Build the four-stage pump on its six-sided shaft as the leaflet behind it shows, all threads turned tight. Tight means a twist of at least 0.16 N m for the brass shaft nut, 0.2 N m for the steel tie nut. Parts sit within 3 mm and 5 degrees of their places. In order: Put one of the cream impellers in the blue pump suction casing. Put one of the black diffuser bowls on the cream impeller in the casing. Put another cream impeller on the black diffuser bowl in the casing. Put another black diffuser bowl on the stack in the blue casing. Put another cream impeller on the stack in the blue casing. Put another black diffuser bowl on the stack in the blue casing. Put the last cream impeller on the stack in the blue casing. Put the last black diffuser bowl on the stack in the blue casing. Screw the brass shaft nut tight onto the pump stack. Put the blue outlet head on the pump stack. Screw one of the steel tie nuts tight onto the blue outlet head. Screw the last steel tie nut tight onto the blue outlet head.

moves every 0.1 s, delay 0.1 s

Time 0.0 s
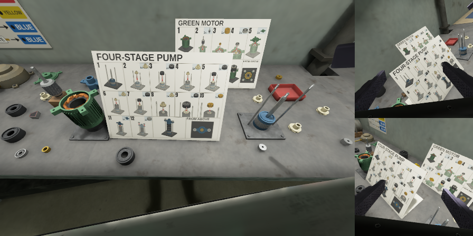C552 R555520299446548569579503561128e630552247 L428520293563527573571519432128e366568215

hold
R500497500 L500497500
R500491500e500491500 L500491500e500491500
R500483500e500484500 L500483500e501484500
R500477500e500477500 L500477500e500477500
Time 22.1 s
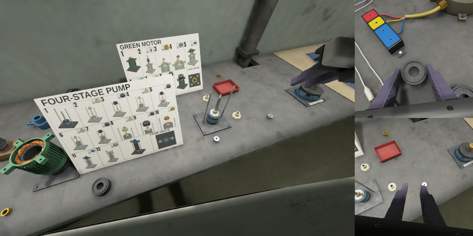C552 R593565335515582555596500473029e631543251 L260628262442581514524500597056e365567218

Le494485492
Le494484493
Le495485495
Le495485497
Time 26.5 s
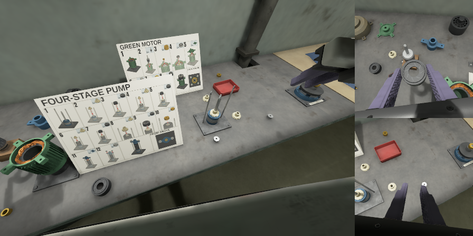C552 R593565335515582555596500473029e631543251 L345568291465580548582501557056e371512183

L551482518500513499500e489512514
L550483518501513499500e488512519
L550485517500512499500e485514526
L551486517500512500500e482522537
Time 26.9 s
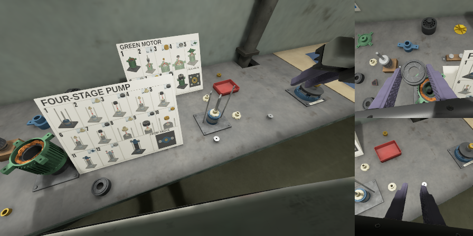C552 R593565335515582555596500473029e631543251 L367560298476580554592500540056e367517189

L552488518500513500500e479539553
L552490518500513499500e482553570
L552491518500513499500e492549581
L553494518500513500500
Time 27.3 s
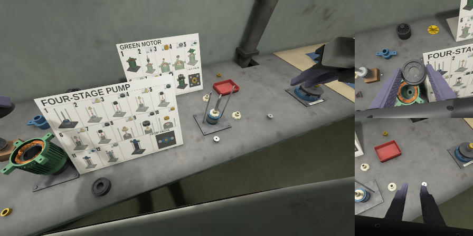C552 R593565335515582555596500473029e631543251 L390555305487580558597500522056e359533212

L554496518500512501500e509518569
L554499517500512500500e511499552
L553500517500513500500e512493543
L553502517500513499500e514491539
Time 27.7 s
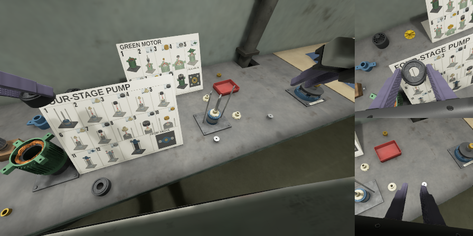C552 R593565335515582555596500473029e631543251 L414553313497581559600501504056e362541242

L553505517500513499500e517497539
L553506517501513499500e521503539
L553507516501512499500e524504538
L553508516500512499500
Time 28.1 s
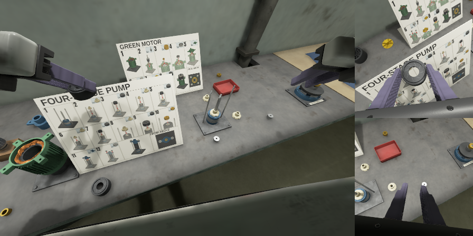C552 R593565335515582555596500473029e631543251 L437554320509581559599501484056e370539260

L553508516500513499500
L552507516501513500500
L552507516501512500500
L553507516501512499500
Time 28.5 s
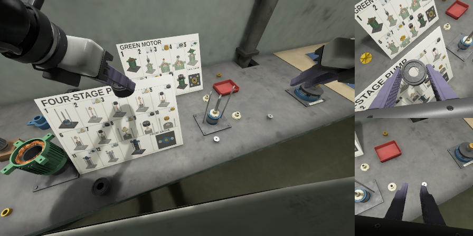C552 R593565335515582555596500473029e631543251 L460558327519581556594501466056e383541276

L553507516501512499500
L552507516501512499500
L551507516500513499500
L551507516500513499500
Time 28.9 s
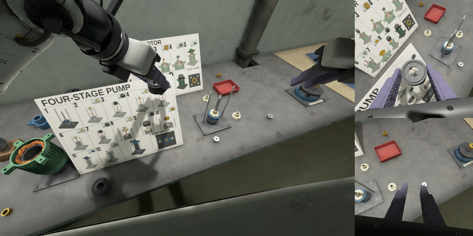C552 R593565335515582555596500473029e631543251 L484562333529581551586501450056e398542286

L552507516501512499500
L552507516501512499500
L552507516501512500500
L551507516501512499500
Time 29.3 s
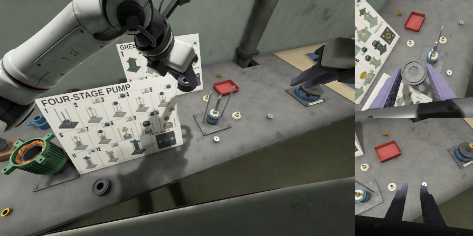C552 R593565335515582555596500473029e631543251 L507565340538581545575500434056e415543293

L550507515501512499500
L547506514501511499500
L538505512501509499500
L528503509501507499500
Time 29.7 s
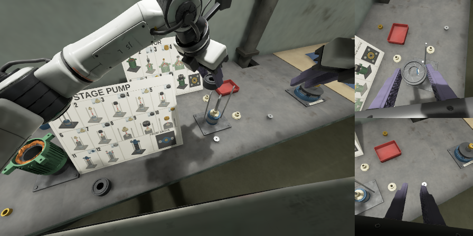C552 R593565335515582555596500473029e631543251 L529569346546581537562501422056e432541296

L516501506501504499500
hold
hold
L499500501
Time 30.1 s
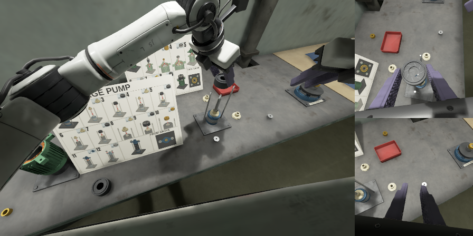C552 R593565335515582555596500473029e631543251 L537570348549580535557501418056e440541296

hold
L501502500
L504508501499500500500
L507517501
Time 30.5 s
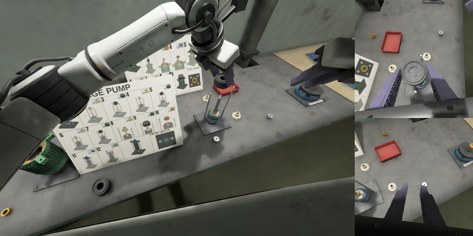C552 R593565335515582555596500473029e631543251 L537570348549580535557501418056e439541296

L506528501499500500500
L503537500
L501541499
L499543499
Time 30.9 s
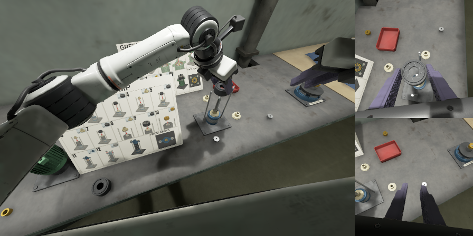C552 R593565335515582555596500473029e631543251 L540579349548581533557500418056e441547296

L499542500
L499541500
L500536500
L500530500
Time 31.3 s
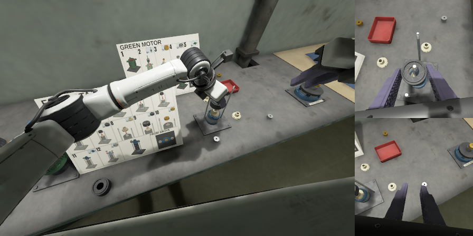C552 R593565335515582555596500473029e631543251 L540598348549581533557500418056e439556294

L500523500
L500518499
L500512500
L499511499
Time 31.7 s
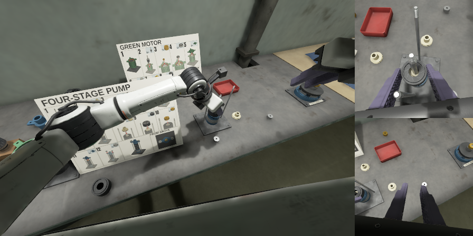C552 R593565335515582555596500473029e631543251 L540610348549581533557500418056e440562292

hold
hold
hold
L499507499499500504500
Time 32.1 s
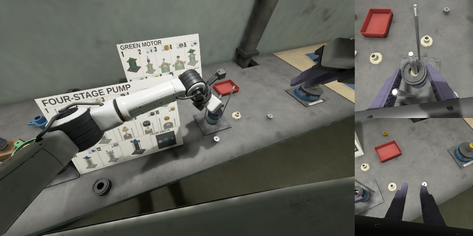C552 R593565335515582555596500473029e631544252 L540611349550579534557500418057e439562292

L499505498498500505500
L500507497
L500510496
L500513496
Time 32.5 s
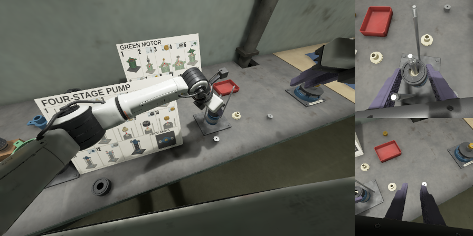C552 R593565335515582555596500473029e631544251 L540611349548581534557501418056e441561292

L500515496
L500516496
hold
hold
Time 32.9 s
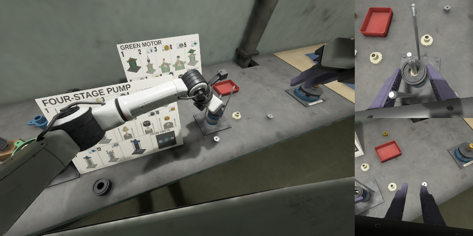C552 R593565335515582555596500473029e631544252 L540611349549580535557501418057e440562292

hold
L500506498
L499499498
L500495498
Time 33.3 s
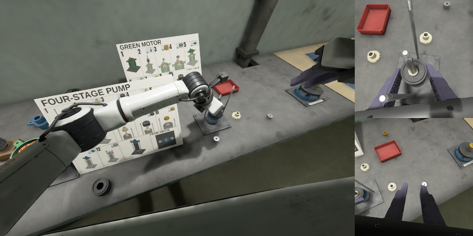C552 R593565335515582555596500473029e631544251 L540614348547581534557501418057e441562292

L500493497
L500494498499501500500
hold
L500499500
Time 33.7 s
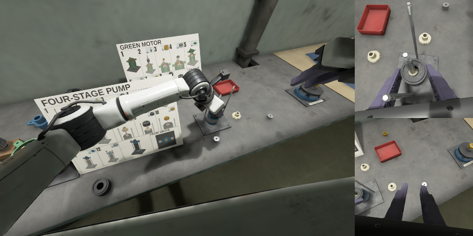C552 R593565335515582555596500473029e631543251 L540612347547582532556500417056e441561292

hold
hold
L500500501501499499500
L500501502502499498500
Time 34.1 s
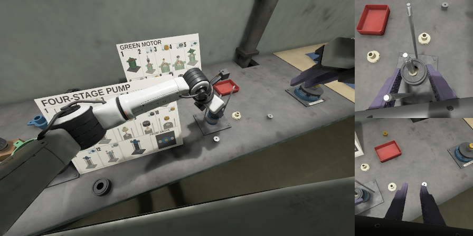C552 R593565335515582555596500473029e631543251 L540611347547582532556500417056e441561292

L499504501
L499505501
L500504500
hold
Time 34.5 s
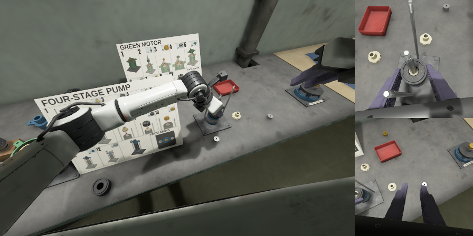C552 R593565335515582555596500473029e631543251 L540612347548581534557501418056e440562292

hold
hold
L500500500500500500510
L500499500500500500507
hold
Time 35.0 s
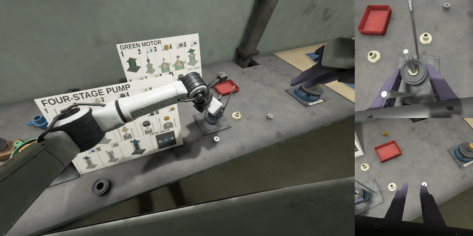C552 R593565335515582555596500473029e631543251 L540613347548581534557501418056e440563291

hold
hold
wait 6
L500500501
hold
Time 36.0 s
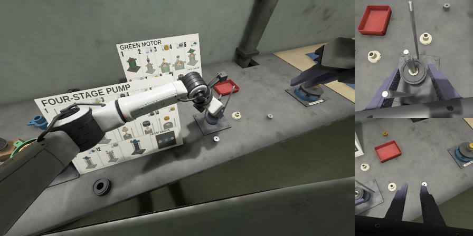C552 R593565335515582555596500473029e631543251 L540613347548581534557501418063e440562292

hold
hold
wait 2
Re499507503
Re497512507
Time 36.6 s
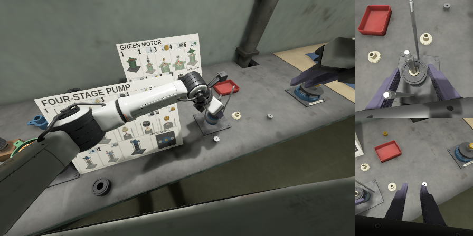C552 R593565335515582555596500473029e631543251 L540613348548581534557501418063e440562292

Re496513508
Re495514509
Re494516510
Re493518511
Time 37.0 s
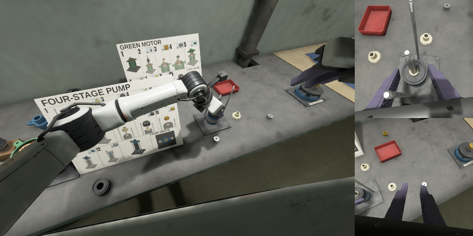C552 R593565335515582555596500473029e630549255 L540613348548581534557501418063e440562292

R500500500500500500509e491519513
R497502505e496505508 L498496498
R494506512500502500500e503483503 L494489495
R492508516499503500500e507469501 L490484493
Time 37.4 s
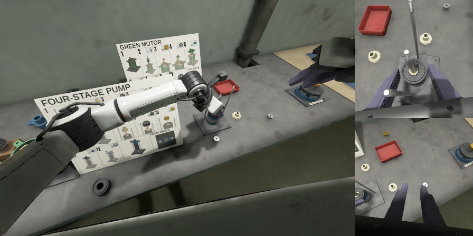C552 R592565336515582555596500474029e627555259 L540612347548581534557501418063e439562292

R492508518499503501500e501478509 L489483493
R492509519500503501500e492502520 L490482493
R490510520500503501500e486518527 L490483492
R487513526499504501500e482517532 L485476490
